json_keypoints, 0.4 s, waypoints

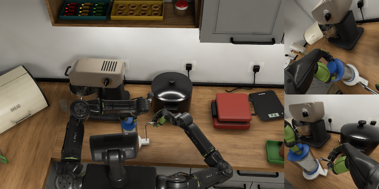R 520 -112 173, -9 64 -77, 99 14 1, 10, tips 15 34 124, 23 59 125, 7 59 125, -10 40 67, -21 39 60. L 502 25 214, 0 0 -100, -49 -87 0, 38, tips 17 -20 124, 24 -71 125, 6 -75 125, -10 -40 59, -21 -40 53. Camera -603 -194 1637, 67 9 -74, 8 -100 -4
{"right": {"points": [530.4, -188.2, 265.3, 505.0, -113.8, 173.4, 535.2, -109.5, 173.5], "thumb": [14.7, 33.8, 123.8], "index": [23.3, 59.2, 125.1], "middle": [6.5, 59.2, 124.8], "ring": [-9.8, 40.2, 66.6], "little": [-21.5, 39.2, 60.1]}, "left": {"points": [501.8, 25.2, 333.9, 487.8, 0.4, 213.8, 516.3, 50.6, 214.0], "thumb": [16.9, -20.1, 124.2], "index": [23.9, -71.1, 125.0], "middle": [6.4, -74.7, 124.8], "ring": [-10.0, -39.7, 58.7], "little": [-21.1, -39.8, 53.3]}}

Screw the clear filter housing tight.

{"right": {"points": [531.4, -188.2, 265.1, 506.1, -113.8, 173.2, 535.4, -109.5, 173.4], "thumb": [14.7, 34.7, 124.6], "index": [23.4, 59.4, 125.1], "middle": [6.5, 59.3, 124.8], "ring": [-9.8, 40.2, 66.7], "little": [-21.3, 39.2, 60.2]}, "left": {"points": [501.7, 27.3, 331.9, 480.6, 22.7, 211.9, 522.8, 32.3, 212.0], "thumb": [15.9, -51.1, 115.2], "index": [21.8, -56.1, 121.1], "middle": [5.6, -60.6, 120.8], "ring": [-10.0, -40.7, 56.7], "little": [-20.9, -40.6, 52.0]}}
